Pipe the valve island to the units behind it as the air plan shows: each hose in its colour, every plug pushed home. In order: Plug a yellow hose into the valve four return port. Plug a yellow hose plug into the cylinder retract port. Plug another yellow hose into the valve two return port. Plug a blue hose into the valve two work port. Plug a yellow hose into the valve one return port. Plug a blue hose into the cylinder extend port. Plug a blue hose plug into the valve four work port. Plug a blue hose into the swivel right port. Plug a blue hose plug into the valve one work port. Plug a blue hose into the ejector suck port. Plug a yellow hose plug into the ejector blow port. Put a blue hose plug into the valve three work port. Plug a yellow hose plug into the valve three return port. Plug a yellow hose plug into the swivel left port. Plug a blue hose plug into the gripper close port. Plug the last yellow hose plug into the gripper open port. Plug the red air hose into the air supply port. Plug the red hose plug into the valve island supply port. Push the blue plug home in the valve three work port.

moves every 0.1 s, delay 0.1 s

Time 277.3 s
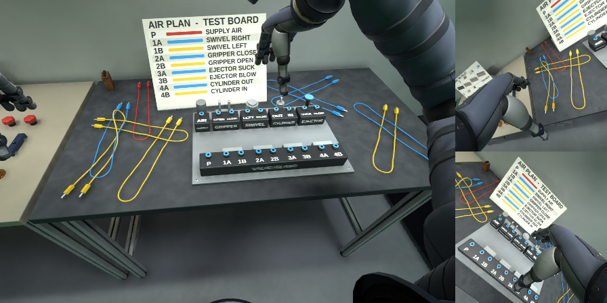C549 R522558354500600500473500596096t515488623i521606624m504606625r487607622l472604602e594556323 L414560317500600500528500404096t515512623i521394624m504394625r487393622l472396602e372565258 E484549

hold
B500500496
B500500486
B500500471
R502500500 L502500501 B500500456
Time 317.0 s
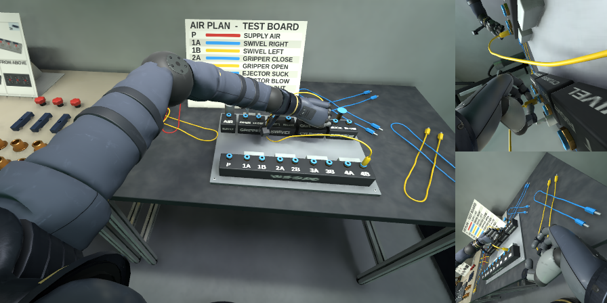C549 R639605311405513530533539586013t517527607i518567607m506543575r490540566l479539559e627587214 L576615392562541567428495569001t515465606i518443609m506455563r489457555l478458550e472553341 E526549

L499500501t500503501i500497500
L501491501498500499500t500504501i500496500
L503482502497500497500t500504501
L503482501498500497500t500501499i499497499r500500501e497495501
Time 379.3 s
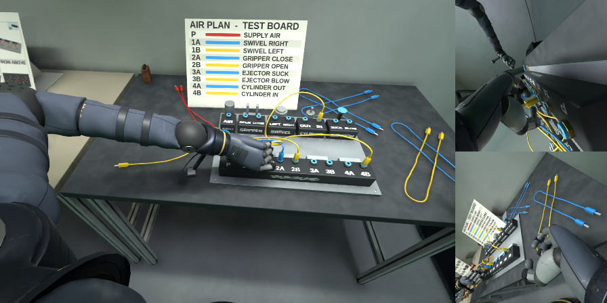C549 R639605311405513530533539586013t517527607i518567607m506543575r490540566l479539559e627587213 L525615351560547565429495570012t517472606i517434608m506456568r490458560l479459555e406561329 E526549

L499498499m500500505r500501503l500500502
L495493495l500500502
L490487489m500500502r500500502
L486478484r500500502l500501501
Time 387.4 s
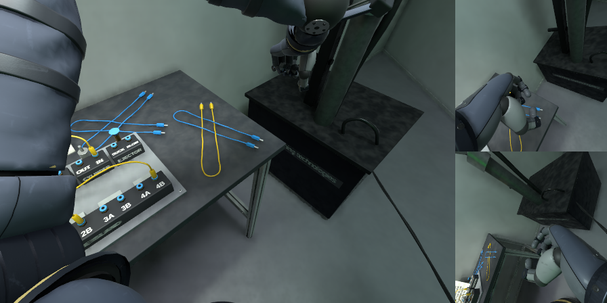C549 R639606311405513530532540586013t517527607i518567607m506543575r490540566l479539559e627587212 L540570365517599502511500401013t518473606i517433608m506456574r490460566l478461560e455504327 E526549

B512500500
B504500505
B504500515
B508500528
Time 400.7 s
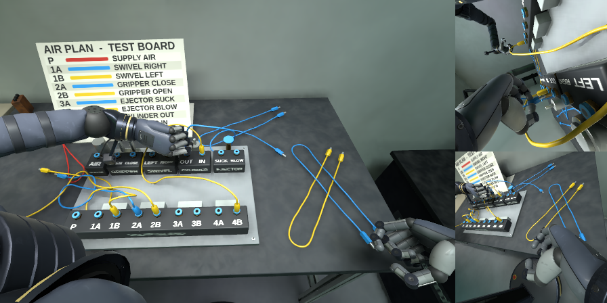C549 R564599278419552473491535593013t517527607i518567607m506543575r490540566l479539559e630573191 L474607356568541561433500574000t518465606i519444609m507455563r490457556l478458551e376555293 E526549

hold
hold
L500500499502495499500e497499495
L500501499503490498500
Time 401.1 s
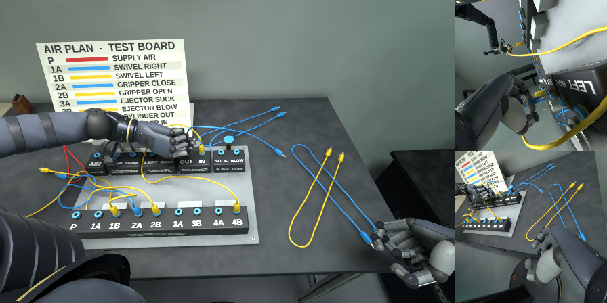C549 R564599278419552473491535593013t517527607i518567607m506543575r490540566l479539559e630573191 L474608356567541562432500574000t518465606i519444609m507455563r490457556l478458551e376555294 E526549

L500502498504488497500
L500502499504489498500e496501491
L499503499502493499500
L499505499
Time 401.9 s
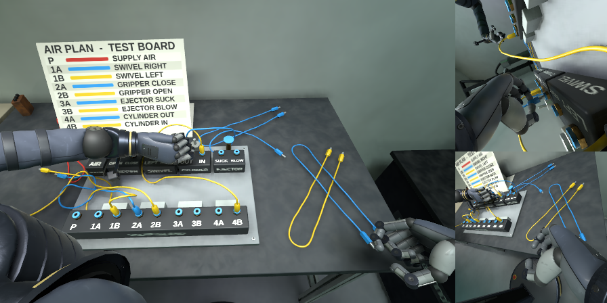C549 R564599278419552473491535593013t517527607i518567607m506543575r490540566l479539559e630573191 L473611356557535575421499561000t518465606i519444609m507455563r490457556l478458551e374555290 E526549

L499503497497500502500
L499504498494500504500
L499505499493500505500t503481488
L499507499492500506500
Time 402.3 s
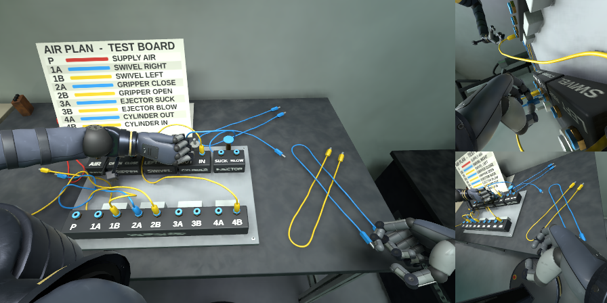C549 R564599278419552473491535593013t517527607i518567607m506543575r490540566l479539559e630573191 L473612356555540573421498561000t517465607i519444609m507455563r490457556l478458551e374554290 E526549

L499508499493500505500
L498510499494500504500
L498511499
L498512499
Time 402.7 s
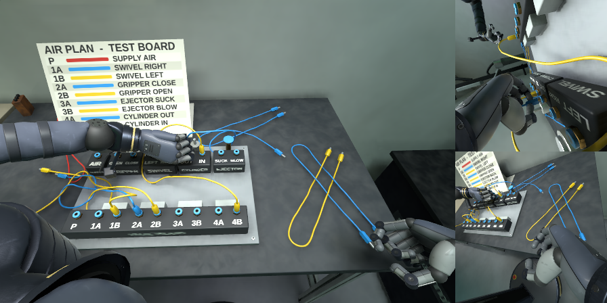C549 R564600278419552473491535593013t517527607i518567607m506543575r490540566l479539559e630573192 L473614356553549569421498561000t514464606i518444609m507455563r490457556l478458551e375553293 E526549

hold
L498510500
hold
hold
L498505500t504490496i502511494
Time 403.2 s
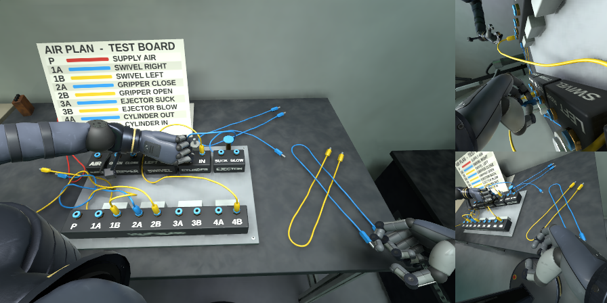C548 R564600278419552473491535593013t517527607i518567607m506543575r490540566l479539559e630573192 L472615356553549569421499561000t512464605i518443610m507455563r490457556l478458551e375553293 E526549

L498502500t501500500i500501500
L499501501t500502500i500499500
L500499501t500503500i500497500
L501491502t500504500i500496499
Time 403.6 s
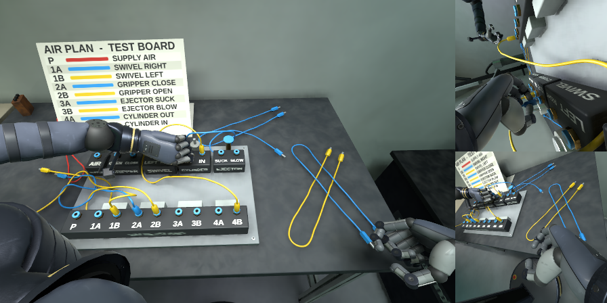C549 R564599278419552473491535593013t517527607i518567607m506543575r490540566l479539559e630573191 L472614355552550569421499561001t513465606i518443610m507455563r490457556l478458551e375553292 E526549

L502484502499500500500t501505502i500493499m500501503r500501502l500501501
L502484501t503503501i500496499m500501507r500500504l501502505
L501489501t504499500m500501508r500501504l500501504
L501494501m500500506r500503504l501502504
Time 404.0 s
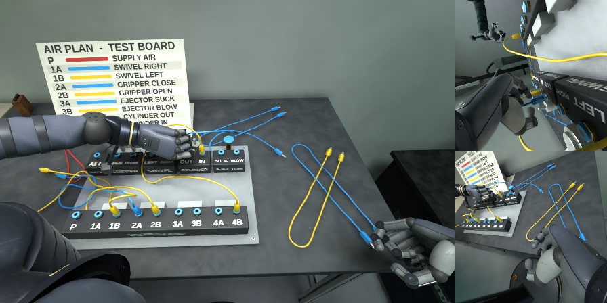C549 R564599278419552473491535593013t517527607i518567607m506543575r490540566l479539559e630573191 L473610356552551568421500561009t514471607i518436609m507456566r490458558l478460552e375553291 E526549

Li500501499m500500505r500503504l500501504
Lt501500500r500501505l501501504
L500500500l500499503
Lt501497500i500504500l500500502
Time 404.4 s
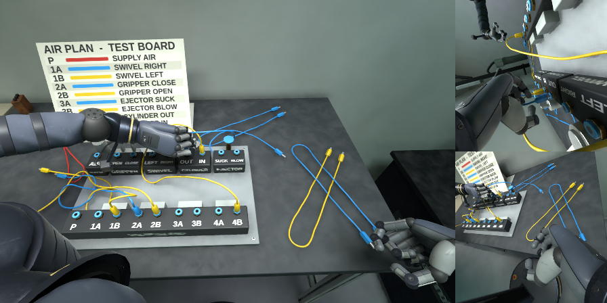C549 R564599278419552473491535593013t517527607i518567607m506543575r490540566l479539559e630573191 L473608356552551568421500561007t517468606i518437608m507457573r490460564l478461558e375552291 E526549

Lt500496500i500505500r500500501l500500501
Lt500496500i500505500
Lt500497500i501505500
Li500505500
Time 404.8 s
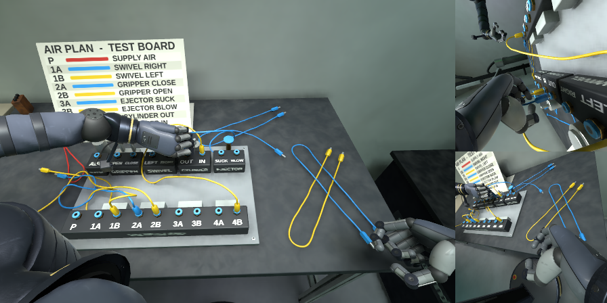C549 R564599278419552473491535593013t517527607i518567607m506543575r490540566l479539559e630573191 L473608356552551568421500561001t517465606i518441608m507457574r490460566l478461560e375552291 E526549

Lt500498500i500505500
Lt500498500i500505500
Lt500497500i501505499
Lt500496500i501505498
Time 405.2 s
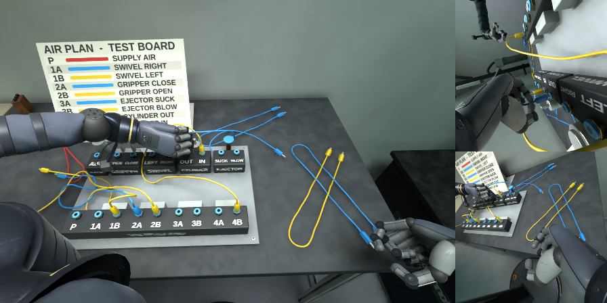C549 R564599278419552473491535593013t517527607i518567607m506543575r490540566l479539559e630573191 L473608356552551568421500561000t517463607i519447609m507457574r490460566l478461560e375552291 E526549

Lt500495500i501505498
Lt500499499i500502499
Lt501493495i502509494m500500499r500500499l501500499
Lt502486490i503515489m500500497r500500497l501500497
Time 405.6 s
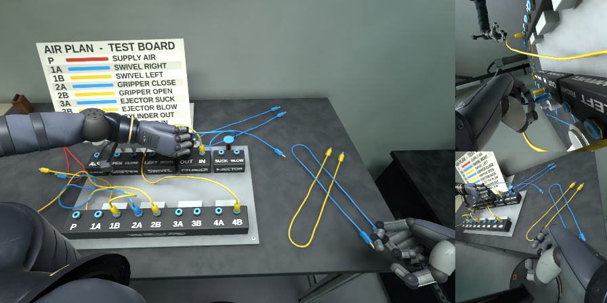C549 R564599278419552473491535593013t517527607i518567607m506543575r490540566l479539559e630573191 L473608356552551568421500561000t517462607i519447609m507457574r490460566l478461560e375552291 E526549

L500503500t503481487i505518485
L500506500i504517486m500500497r500500497l501500497
L500508500t502482489i504517487m500500497r500500497l501499497
L499510500m500500497
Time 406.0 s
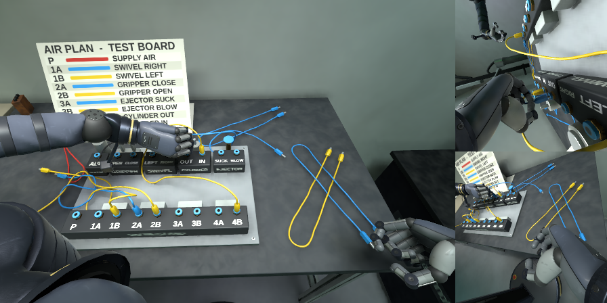C549 R564599278419552473491535593013t517527607i518567607m506543575r490540566l479539559e630573192 L473609356553551568421499561000t518461606i519449608m507457571r490460563l479461557e375552291 E526549

L499512501m500500497r500500497l500500498
L499514501m500500497r500500497l500500498
L499512501m500500497l500500498
L499514501499500500500m500500497r500499498l500499498
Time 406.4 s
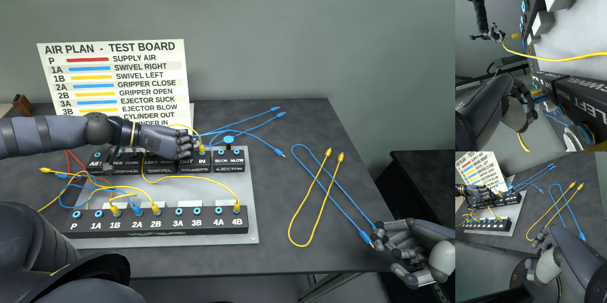C548 R564600278419552473491535593013t517527607i518567607m506543575r490540566l479539559e630573192 L473610357553550569421499561000t518461605i519449607m507456567r490460559l479461554e375553293 E526549

hold
Lm500499498l500499499
Lr499499499l500499499
hold
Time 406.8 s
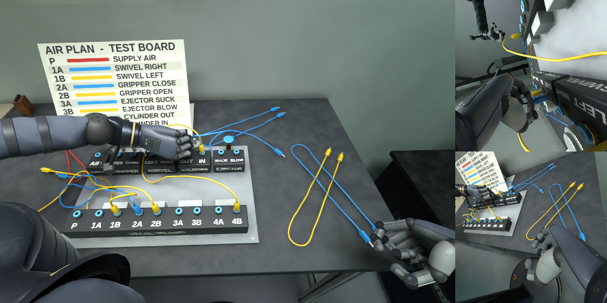C548 R564600278419552473491534593013t517527607i518567607m506543575r490540566l479539559e630573193 L473611357553550569421499561000t518461605i519449607m507456564r490459557l479460552e375553294 E526549

Lr500499499l500499499
Lr500498499
L499513501
L499509501
L499505501
L499502501
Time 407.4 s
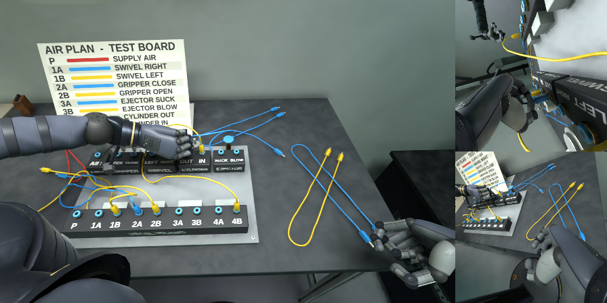C548 R564600278419552473491535593013t517527607i518567607m506543575r490540566l479539559e630573192 L473610357553550569421499561000t518461605i519449607m507455563r490457556l478458551e375553293 E526549

L499501501
hold
L500501500
hold
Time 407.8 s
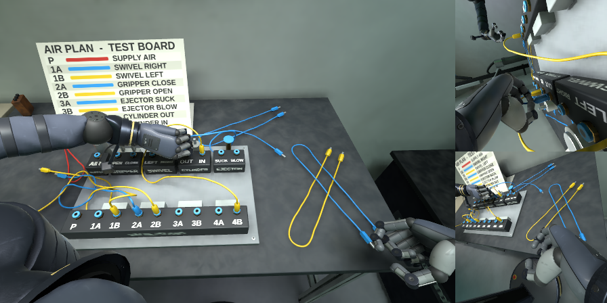C549 R564599278419552473491535593013t517527607i518567607m506543575r490540566l479539559e630573192 L473610356553551568421500561000t518460606i519449608m507455563r490457556l478458551e375553292 E526549

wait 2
R496497500498497498500 Lt502483489
R490492499495494497500 L499501500t501489493i502510492m500500502r500501502l500501501
R483483499492491495500 L496496496t500501500i500496498m499500504r500501504l501502505
R478477498491489493500 L492490490t499511501i498486500m499502508r500503507l500501506
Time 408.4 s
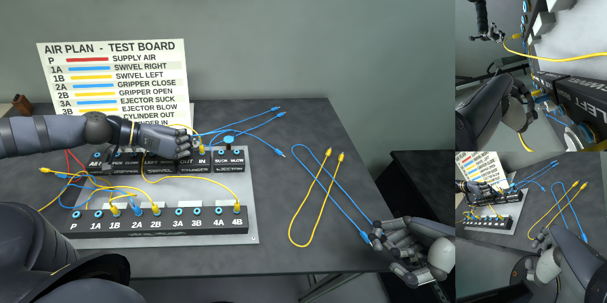C549 R562598277422553468488538592013t517527607i518567607m506543575r490540566l479539559e630575195 L473610356553551568421500561000t518461606i519449608m507455563r490457556l478458551e375552292 E526549

R477480496492489492500 L488480485t499513501i498485500m499501509r500502507l501502507
R480489495493490493500 L487469483501500500500t499511501i498488501r500501505
R487500497495493496500 L493457489505502502500t500504500i499496500m500500502r500500502e493496474
R494507499497496498500 L502450499510505504500m500500501r500500502l500500501
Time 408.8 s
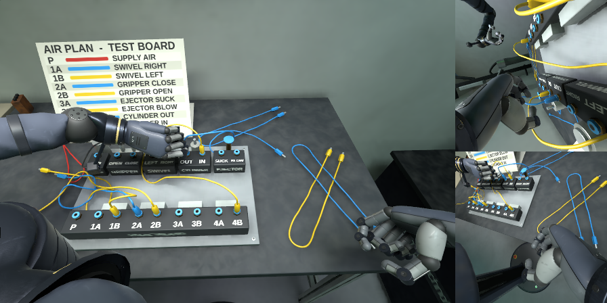C549 R554590275434556450479551584013t517527607i518567607m506543575r490540566l479539559e630580214 L469602351553550569421499561012t517472607i518434608m506457573r490460564l479461559e372550282 E526549

R498507500 L509454509517509506500i500501500
L512463513523512507500
L513471514526514508500
L512478514526515508500
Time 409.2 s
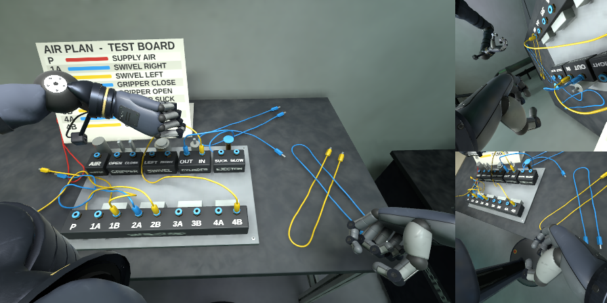C549 R552592275437555446477553582013t517527607i518567607m506543575r490540566l479539559e629581217 L471582353557538572430478567013t518473606i517433608m506457574r490460566l479461560e371550281 E526549

L513485514526516507500
L514491513526516507500
L515495512526515507500
L515499511526515507500
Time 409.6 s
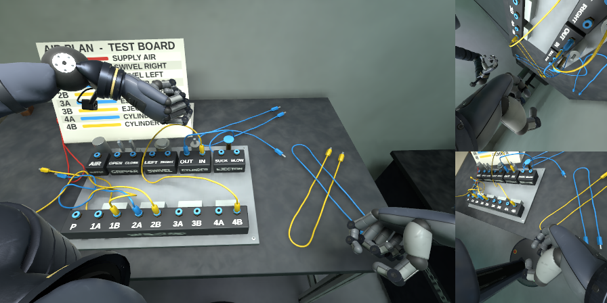C549 R552592275437556446477553582013t517527607i518567607m506543575r490540566l479539559e630581217 L477574359571517568450444566013t518473606i517433608m506457574r490460566l479461560e374550289 E526549

L515501511525516507500
L516502511525516507500
L516502510526515505500
L516503509526515503500
